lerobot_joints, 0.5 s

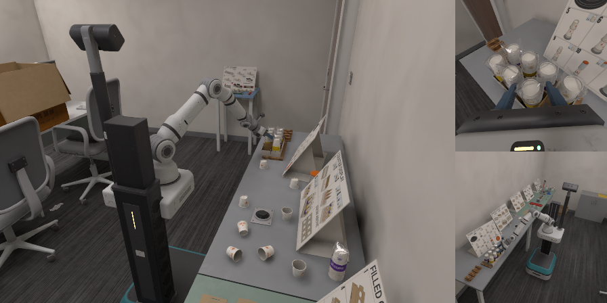R joints 27 50 88 -123 16 -46, 729 -397 897, 57 -55 -61, -69 -72 1, 61. Torso joints 485. Base. Camera -977 -677 1606, 86 28 -43, 31 -95 -1
{"j1.pos": 26.8, "j2.pos": 50.2, "j3.pos": 87.7, "j4.pos": -123.3, "j5.pos": 16.2, "j6.pos": -45.6, "grip.pos": 56, "t1.pos": 484.7, "forward.pos": 0.0, "left.pos": 0.0, "turn_left.pos": 0.0}

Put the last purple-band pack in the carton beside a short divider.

{"j1.pos": 26.5, "j2.pos": 42.2, "j3.pos": 94.1, "j4.pos": -115.9, "j5.pos": 15.3, "j6.pos": -53.0, "grip.pos": 68, "t1.pos": 484.7, "forward.pos": 0.2, "left.pos": 0.0, "turn_left.pos": 0.0}
